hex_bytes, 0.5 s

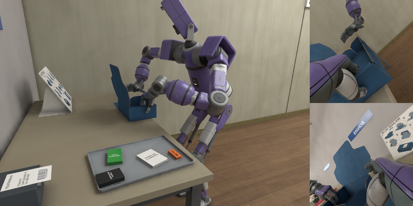R -140 333 1431, 39 17 -90, -85 -30 -43, 96, tips 15 -28 114, 21 121 115, 4 122 115, -12 123 111. L -55 381 1117, -25 97 2, 41 13 -90, 5, tips 15 -38 123, 23 -58 124, 6 -58 123, -10 -43 56. Base. Camera 1230, 0 29 96, 100 1 0

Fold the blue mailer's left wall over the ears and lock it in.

8008008008008008000008008008008008008008008008008008008007FC7AD7FB800800800E5E7DA8728187FD7BA80A80B79781F800800800800800800
